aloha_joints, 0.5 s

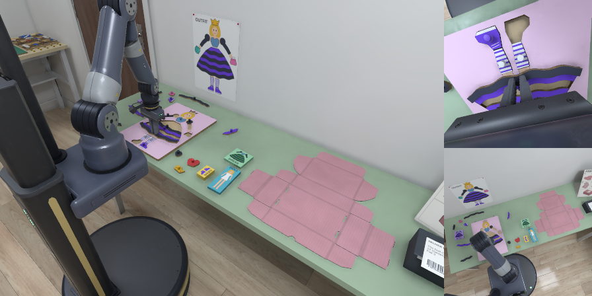R joints -20 41 116 1 23 18, 359 110 35, -1 0 -100, -1 100 0, 10. Torso joints 493. Base. Camera -288 -776 763, 63 48 -61, 62 -79 2
[-0.345, 0.724, 2.026, 0.019, 0.398, 0.314, 0.09, 0.493, 0.000, 0.000, 0.000]

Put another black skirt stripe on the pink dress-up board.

[-0.344, 0.749, 2.024, 0.020, 0.376, 0.311, 0.00, 0.493, 0.000, 0.000, 0.000]
